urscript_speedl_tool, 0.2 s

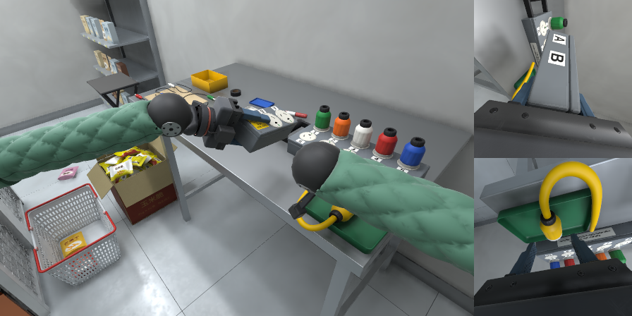R 217 444 417, 47 79 40, -64 -1 76, 68. L 30 321 529, 86 41 30, 45 -89 -7, 62. Camera 1382, -4 60 80, 100 6 0

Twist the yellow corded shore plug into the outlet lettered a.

speedl(in_tool([0.006, 0.001, 0.008, 0.00, 0.00, 0.00]), a=5) # right
rq_move(98) # right
speedl(in_tool([0.001, 0.000, 0.000, 0.00, 0.00, 0.00]), a=5) # left
rq_move(135) # left
